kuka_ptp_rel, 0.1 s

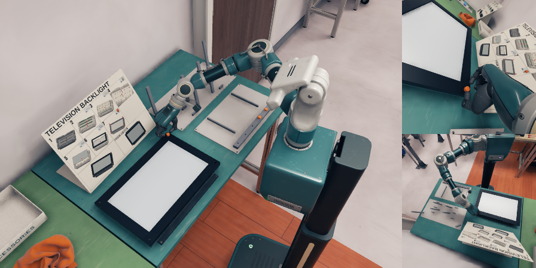R joints 91 51 -112 90 121 -34 -45, 576 -137 48, 3 8 -100, 44 89 8, 11, tips 17 29 107, 17 65 108, 6 44 73, -10 39 64, -21 39 57. Torso joints 704. Base. Camera 29 692 1205, 28 -59 -76, -91 -42 -1

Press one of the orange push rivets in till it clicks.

PTP_REL {A1 -0.23, A2 -1.00, A3 0.18, A4 -0.72, A5 -0.11, A6 0.12, A7 0.41}
SET_little({little_x -0.7, little_y -0.1, little_z 1.3})
